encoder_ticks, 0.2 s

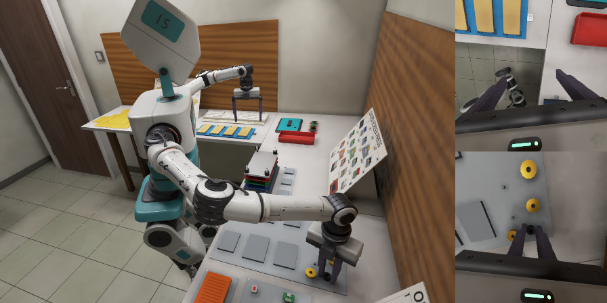R joints 90 64 -105 68 -84 76 -41, 495 -519 818, 0 0 -100, 68 -73 0, 24. L joints 94 65 -79 111 97 -103 -55, 410 309 980, 0 0 -100, 97 -22 0, 122. Torso joints 327. Base. Camera 226 -939 1516, 4 86 -50, 99 -10 -9
3073,2779,854,2816,1090,2917,1587,24,3119,2782,1155,3316,3156,872,1423,122,327,0,0,2048

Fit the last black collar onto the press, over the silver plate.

3073,2778,854,2816,1090,2917,1586,8,3119,2782,1155,3316,3156,872,1423,122,327,0,0,2048
